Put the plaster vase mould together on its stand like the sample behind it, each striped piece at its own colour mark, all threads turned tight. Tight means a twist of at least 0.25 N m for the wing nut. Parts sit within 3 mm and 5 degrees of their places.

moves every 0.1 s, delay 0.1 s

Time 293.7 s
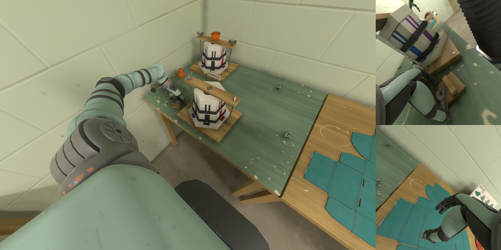C556 R619592259500600500589500546050t513508605i518571605m504571606e616519181 L473638382500600500408500538022t513485590i514437591m505463563e425568332 E542550

hold
hold
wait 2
L500499498
hold
L500498499
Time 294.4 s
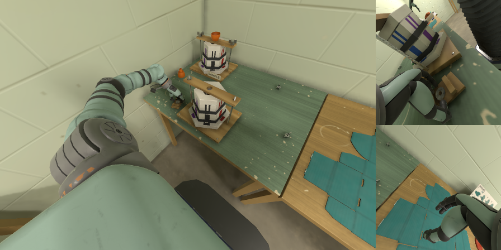C556 R619592259500600500589500546050t513508605i518571605m504571606e616519181 L473638382500600500408500538022t513485590i514437591m505463563e426568332 E542550

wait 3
Lt500496500i500505500
hold
Lt501496500i501505500
Lt501497500i501505500
Li501505500
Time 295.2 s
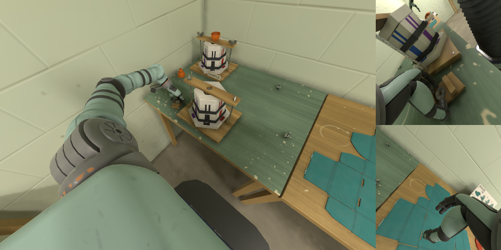C556 R619592259500600500589500546050t513508605i518571605m504571606e616519181 L473638382500600500408500538017t514481590i514441591m505463563e426568332 E542550

Lt500498500i500505500
Lt500497500i500505500
Lt500499500i500501500
Lt500498499i500502499m500500499
L500499499t500497499i501504498m500500497
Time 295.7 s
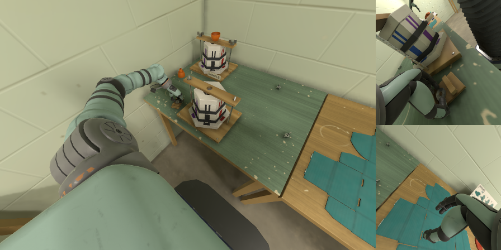C556 R619592259500600500589500546050t513508605i518571605m504571606e616519181 L473638382500600500408500538012t514479591i515446592m505463563e426568332 E542550

hold
L500499498t500496499i501505498m500500497
Lm500500497
hold
Lm500500497
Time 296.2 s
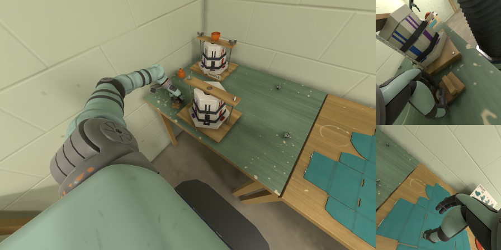C556 R619592259500600500589500546050t513508605i518571605m504571606e616519181 L473638382500600500408500538012t514479591i515445592m505463558e426568332 E542550

hold
hold
Lm500500498
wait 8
L500498499t500495497i501507497
L500495499t500494497i501508497m500499499
L500492499e499501499
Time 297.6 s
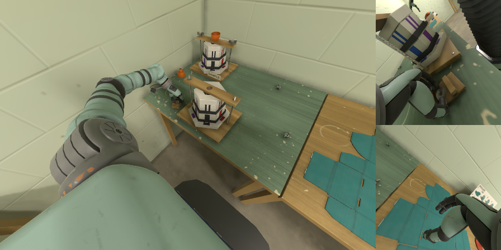C556 R619592259500600500589500546050t513508605i518571605m504571606e616519181 L473638382500600500408500538012t514478591i515445592m505463554e426568332 E542550

L500490498e498501498
L500489498
L500489498
L500490499
L500490499
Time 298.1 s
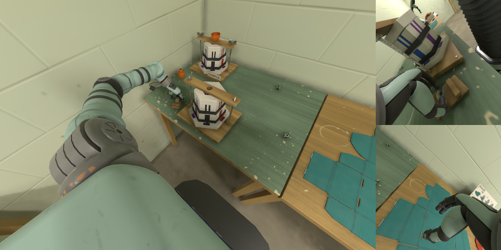C556 R619592259500600500589500546050t513508605i518571605m504571606e616519181 L473634382500600500408500538012t515478591i514445592m505462553e424567332 E542550

L500492499
L500494499
hold
hold
hold
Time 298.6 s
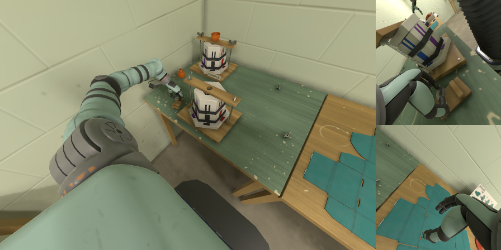C556 R619592259500600500589500546050t513508605i518571605m504571606e616519181 L473631382500600500408500538012t515478591i514445593m505462553e423565332 E542550

L500485498500499500500
L500470499500498500500
L499455499500497500500
L500443498500496500500
L500438498500495500500
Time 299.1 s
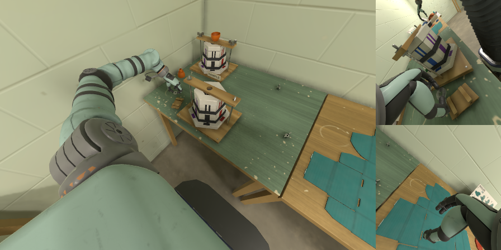C556 R619592259500600500589500546050t513508605i518571605m504571606e616519181 L473616382500600500406500535012t515478591i514445593m505462553e420558331 E542550

L501437498500494500500
L505438495500494500500
L511441491499493499500
L523450482499493499500
L535463473500493500500
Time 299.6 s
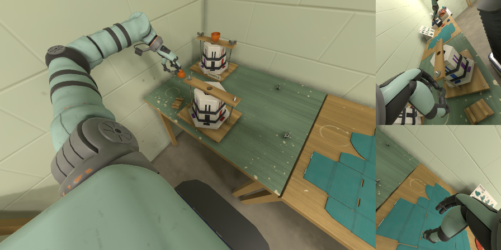C556 R619592259500600500589500546050t513508605i518571605m504571606e616519181 L477584380500600500403500523012t515478591i514445593m505462553e414540328 E542550

L544480467500493500500e502488499
L549494464499493499500
L550501463499493499500
L550504463500493499500
L550505463500494499500
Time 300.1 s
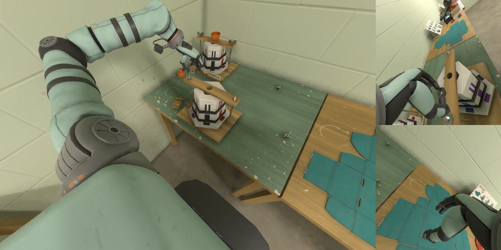C556 R619592259500600500589500546050t513508605i518571605m504571606e616519181 L502577361499600500400499509012t515478591i514445593m505462553e416535328 E542550

L551505462500494499500
L551505463500494499500t499495498i502509496
L549505464500495499500
L544506467500496499500
L536507473500497499500
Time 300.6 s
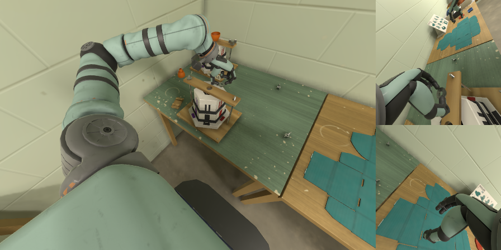C556 R619592259500600500589500546050t513508605i518571605m504571606e616519181 L528580341499600499400499498012t514478591i515445593m505462553e431543337 E542550

L525507480500498499500
L515507487
L507505493
L502502497
hold
